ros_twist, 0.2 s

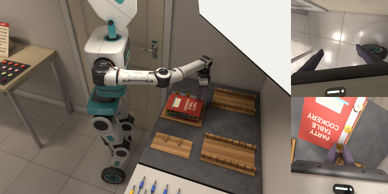R 600 -33 918, 0 0 -100, 1 100 0, 25. L -180 324 393, -34 0 -94, 94 3 -34, 128. Base. Camera 359 -1116 1860, -7 74 -67, 100 8 -2

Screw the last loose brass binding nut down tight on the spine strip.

right_twist: {linear: {x: 0.000, y: 0.000, z: 0.000}, angular: {x: 0.00, y: 0.00, z: -2.24}}
right_gripper: {position: 0.000}
left_twist: {linear: {x: 0.000, y: 0.000, z: 0.000}, angular: {x: 0.00, y: 0.00, z: 0.00}}
left_gripper: {position: 0.128}
cmd_vel: {linear: {x: 0.000, y: 0.000}, angular: {z: 0.00}}
